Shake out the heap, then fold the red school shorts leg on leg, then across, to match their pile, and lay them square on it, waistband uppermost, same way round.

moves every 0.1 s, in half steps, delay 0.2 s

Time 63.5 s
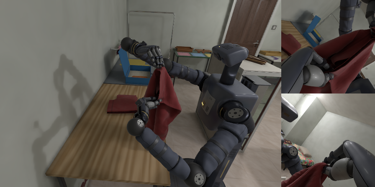C530 R526558423553570453553429454000t518537625i522552626m502548625r488546622l472549609e543580488 L527600412585500552552500415000t514460625i522449626m503450625r488453622l472451609e560646342

R494502510500506500500 L492492494496494510500
R490504514500510500500 L490488490494492512500
R488504518500514500500 L488484488492490514500
R488504520500516500500e490524544 L484482488490488516500
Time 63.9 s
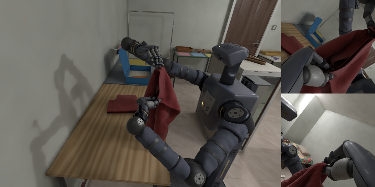C530 R525558424551571451551429451000t518537625i522552626m502548625r488546622l472549609e542581492 L525599411583507555555501417000t513460624i522449626m503450625r488453622l472451609e560644341

R486506520500516500500e492526540 L484482488490488518500
R486508520500516500500e492524538 L486482488490488518500
R488506520500516500500e496524538 L486482488490488518500
R488506520500516500500e496522536 L486480490490488518500
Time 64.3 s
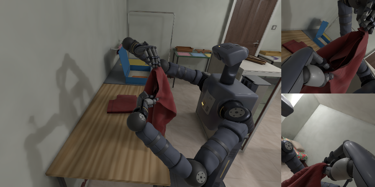C530 R521560429544571445544429445000t518537625i522552626m502548625r488546622l472549609e541586501 L521595408575523562563503423000t513460624i522449626m503450625r488453622l472451609e558638338

R488506518500516500500e498520534 L486480492490488518500
R488506518500516500500e500520534 L486480492490488518500
R488506518500514500500e502520530 L488482494492488518500t507460477
R488506518500514500500e502522528 L488480494492488518500
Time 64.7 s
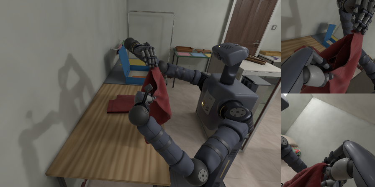C530 R519562432538571440538429440000t518537625i522552626m502548625r488546622l472549609e540591509 L518592407567535566568506427000t513460624i522449626m503450625r488453622l472451609e557632336

R488506518500516500500e500524526 L488480494490488518500
R488506518502516500500 L488480496490488518500
R488506516500516500500 L488480498490488518500
R488506516500516500500 L488480498490488518500
